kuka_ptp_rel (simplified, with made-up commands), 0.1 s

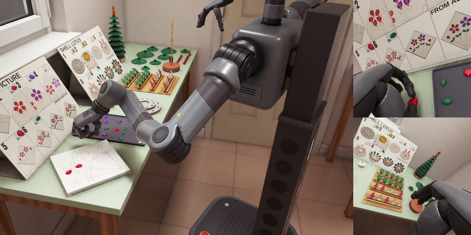R joints 69 131 -55 129 -71 56 -156, 419 -299 1096, 0 1 -100, 100 0 0, 96, tips 17 -13 122, 29 106 123, 6 107 125, -18 107 121. L joints 7 55 -24 110 16 -81 86, 549 387 794, 6 -6 -100, -65 -76 1, 4, tips 17 -31 107, 25 -59 109, 6 -44 65, -13 -42 58. Torso joints 601. Camera -251 1021 1455, 46 -73 -50, -83 -55 3

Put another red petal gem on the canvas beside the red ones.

R: PTP_REL {A1 0.03, A2 -0.07, A3 0.10, A4 -0.12, A5 0.07, A6 0.15, A7 -0.04}
L: PTP_REL {A1 -2.55, A2 1.44, A3 2.35, A4 0.38, A5 0.90, A6 0.73, A7 0.46}
L: GRIP(0.0)
SET_torso({t1 -0.9})
